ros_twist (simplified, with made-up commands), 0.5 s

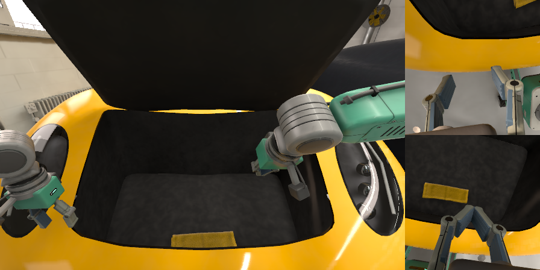R 488 -157 767, 54 2 -84, 3 -100 -1, 0. L 412 371 663, 6 -1 -100, 3 -100 1, 56. Base. Head 0 26. Camera 134 1 1049, 90 0 -44, 0 -100 0

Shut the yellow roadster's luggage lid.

right_twist: {linear: {x: -0.018, y: 0.006, z: 0.152}, angular: {x: 0.00, y: -0.27, z: 0.01}}
right_gripper: {position: 0.000}
left_twist: {linear: {x: -0.108, y: 0.141, z: 0.010}, angular: {x: -0.01, y: 0.07, z: -0.02}}
left_gripper: {position: 0.056}
cmd_vel: {linear: {x: 0.000, y: 0.000}, angular: {z: 0.000}}
head: {pan: 0.00, tilt: 0.00}
